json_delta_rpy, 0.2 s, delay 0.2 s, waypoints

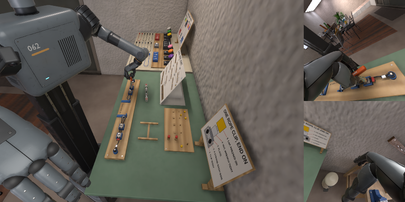R 477 -283 532, 0 0 -100, 100 0 0, 96, tips 17 -13 122, 29 106 123, 6 107 125, -18 107 121. L 69 495 132, 1 0 -100, 75 67 0, 12, tips 17 -31 123, 25 -60 125, 6 -60 125, -13 -40 67. Base. Camera 671 -299 794, -34 65 -68, 88 47 2

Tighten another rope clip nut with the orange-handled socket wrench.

{"right": {"position": {"x": 0.0, "y": -0.4, "z": -0.1}}, "left": {"position": {"x": 0.0, "y": 0.1, "z": 3.4}, "rotation": {"roll": 0.0, "pitch": 0.0, "yaw": -0.6}, "grip": 0.12, "thumb": {"thumb_x": 0.4, "thumb_y": 0.1, "thumb_z": -0.3}, "index": {"index_x": 0.1, "index_y": 3.7, "index_z": -0.1}, "middle": {"middle_x": 0.0, "middle_y": -0.1, "middle_z": -0.4}, "ring": {"ring_x": -0.1, "ring_y": 0.0, "ring_z": 0.1}}, "base": {"forward": 0.1, "left": 0.1, "turn_left": 0.0}}
